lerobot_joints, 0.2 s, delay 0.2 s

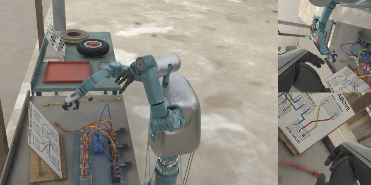R joints 103 29 -93 84 57 -68 48, 655 -148 990, 9 -16 -98, 98 20 6, 13, tips 18 27 106, 17 67 107, 6 43 74. L joints 149 54 -70 83 125 -102 -49, 388 276 1392, 58 5 -81, 0 100 6, 96, tips 15 12 123, 21 -106 124, 4 -106 125. Torso joints 264. Base. Camera 535 1664 2153, -15 -86 -49, -99 14 7
{"right_j1.pos": 103.1, "right_j2.pos": 29.4, "right_j3.pos": -92.7, "right_j4.pos": 84.5, "right_j5.pos": 57.2, "right_j6.pos": -67.6, "right_j7.pos": 48.1, "right_grip.pos": 14, "right_thumb_x.pos": 17.7, "right_thumb_y.pos": 27.1, "right_thumb_z.pos": 106.1, "right_index_x.pos": 17.3, "right_index_y.pos": 67.2, "right_index_z.pos": 107.3, "right_middle_x.pos": 5.9, "right_middle_y.pos": 43.4, "right_middle_z.pos": 74.2, "left_j1.pos": 148.8, "left_j2.pos": 54.3, "left_j3.pos": -69.9, "left_j4.pos": 83.2, "left_j5.pos": 125.1, "left_j6.pos": -101.7, "left_j7.pos": -48.9, "left_grip.pos": 100, "left_thumb_x.pos": 15.2, "left_thumb_y.pos": 12.0, "left_thumb_z.pos": 123.1, "left_index_x.pos": 21.2, "left_index_y.pos": -105.7, "left_index_z.pos": 124.2, "left_middle_x.pos": 4.1, "left_middle_y.pos": -106.3, "left_middle_z.pos": 125.3, "t1.pos": 264.3, "forward.pos": 0.0, "left.pos": 0.0, "turn_left.pos": 0.0}

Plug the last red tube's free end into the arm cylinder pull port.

{"right_j1.pos": 98.9, "right_j2.pos": 23.0, "right_j3.pos": -98.7, "right_j4.pos": 69.8, "right_j5.pos": 50.6, "right_j6.pos": -57.9, "right_j7.pos": 30.0, "right_grip.pos": 13, "right_thumb_x.pos": 17.9, "right_thumb_y.pos": 27.2, "right_thumb_z.pos": 106.1, "right_index_x.pos": 17.1, "right_index_y.pos": 66.9, "right_index_z.pos": 107.2, "right_middle_x.pos": 5.8, "right_middle_y.pos": 43.7, "right_middle_z.pos": 73.8, "left_j1.pos": 148.8, "left_j2.pos": 54.4, "left_j3.pos": -69.9, "left_j4.pos": 83.2, "left_j5.pos": 125.1, "left_j6.pos": -101.7, "left_j7.pos": -48.9, "left_grip.pos": 100, "left_thumb_x.pos": 15.2, "left_thumb_y.pos": 12.0, "left_thumb_z.pos": 123.1, "left_index_x.pos": 21.2, "left_index_y.pos": -105.7, "left_index_z.pos": 124.2, "left_middle_x.pos": 4.1, "left_middle_y.pos": -106.3, "left_middle_z.pos": 125.3, "t1.pos": 264.3, "forward.pos": -0.2, "left.pos": 0.0, "turn_left.pos": 0.0}
